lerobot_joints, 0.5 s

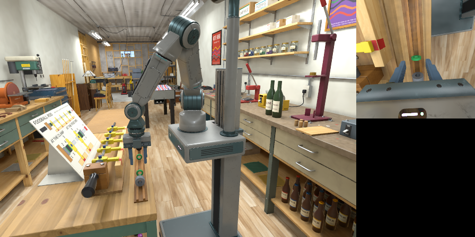R joints -71 36 -46 134 54 31 75, 370 180 70, 1 -2 -100, -100 7 -1, 46. Torso joints 592. Base. Camera 409 988 457, -25 -93 -25, -96 27 -3
{"j1.pos": -70.5, "j2.pos": 36.3, "j3.pos": -46.2, "j4.pos": 133.6, "j5.pos": 53.6, "j6.pos": 30.6, "j7.pos": 75.2, "grip.pos": 42, "t1.pos": 591.6, "forward.pos": 0.0, "left.pos": 0.0, "turn_left.pos": 0.0}

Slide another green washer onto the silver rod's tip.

{"j1.pos": -69.1, "j2.pos": 37.1, "j3.pos": -44.3, "j4.pos": 133.7, "j5.pos": 56.2, "j6.pos": 29.6, "j7.pos": 73.2, "grip.pos": 42, "t1.pos": 591.1, "forward.pos": 0.0, "left.pos": 0.0, "turn_left.pos": 0.0}
